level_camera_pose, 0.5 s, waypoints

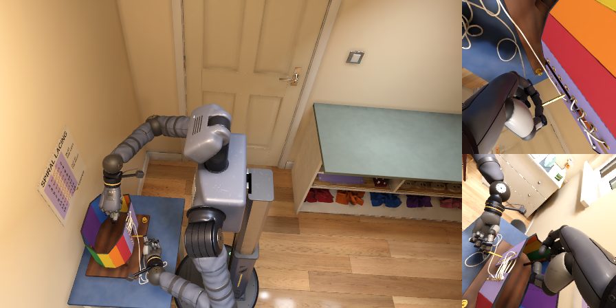R -359 1242 643, -4 100 4, -3 4 -100, 6, tips 18 32 106, 18 62 108, 6 44 74, -10 40 66, -21 39 59. L -277 1421 634, -32 -24 92, 9 -97 -23, 0, tips 18 -38 106, 20 -52 108, 7 -44 66, -10 -41 58, -22 -41 53. Base. Camera 1600, 6 79 61, 100 -7 0
R410810411496600504497504400006t500500500i500500500m500500500r500500500l500500500 L431855409468476592509403477000t500500500i500500500m500500500r500500500l500500500 B500500500

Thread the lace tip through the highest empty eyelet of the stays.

R410812411493600504497504400006l501500499 L430858409468476592509403478000t499498499i500503499m500499500
